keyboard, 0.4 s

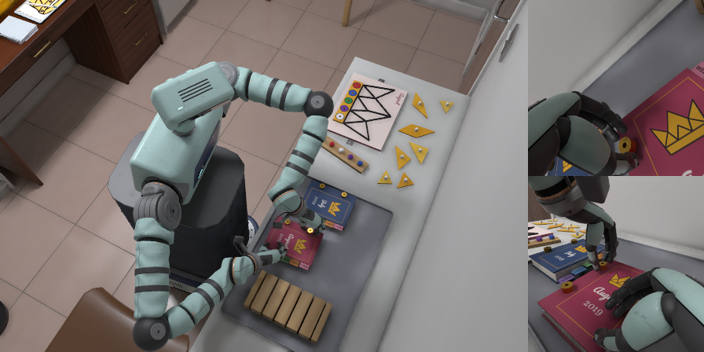R 6 1390 542, 8 71 70, 99 -1 -11, 23, tips 13 22 104, 20 57 105, 5 57 105. L 127 1387 593, 0 100 0, -97 0 24, 23, tips 13 -21 105, 20 -56 105, 5 -58 106. Base. Camera 1438, -1 87 50, 100 2 0

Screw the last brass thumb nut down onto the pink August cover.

R> z2 L> f2 x1
